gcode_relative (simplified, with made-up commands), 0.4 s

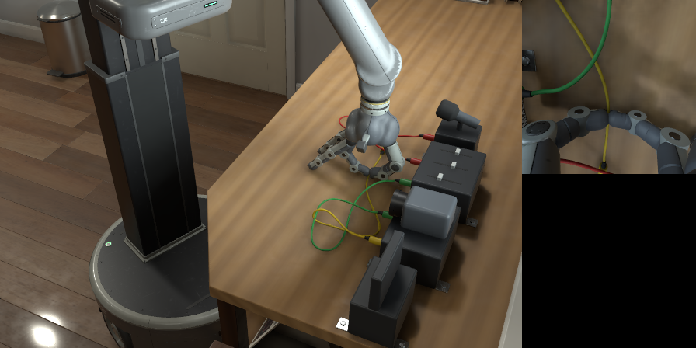R 577 207 3, 1 0 -100, -91 -42 -1, 0, tips 0 -12 158, 30 124 157, 0 8 160, -30 124 157. Base. Camera 1282 -641 856, -63 48 -61, 63 77 -4

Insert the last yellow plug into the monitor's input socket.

G91 G1 X-4.0 Y-2.2 Z0.7 A0.0 B-0.1 C-1.5 S0.4
M100 (thumb) 0.0 -0.1 -0.1
M100 (index) 0.0 -0.9 0.9
M100 (middle) 0.0 -1.8 -0.9
M100 (ring) 0.0 -1.1 1.3
